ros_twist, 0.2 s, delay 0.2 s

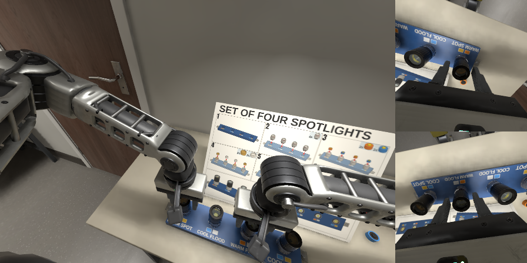R 286 -69 74, 0 0 -100, -1 100 0, 52. L 296 110 74, 0 0 -100, -1 100 0, 52. Base. Camera 120 22 507, 71 20 -67, 27 -96 0

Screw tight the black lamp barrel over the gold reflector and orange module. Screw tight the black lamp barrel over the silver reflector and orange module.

right_twist: {linear: {x: 0.000, y: 0.000, z: 0.000}, angular: {x: 0.00, y: 0.00, z: 2.08}}
right_gripper: {position: 0.047}
left_twist: {linear: {x: 0.000, y: -0.001, z: -0.003}, angular: {x: 0.00, y: 0.00, z: 2.09}}
left_gripper: {position: 0.048}
cmd_vel: {linear: {x: 0.000, y: 0.000}, angular: {z: 0.00}}
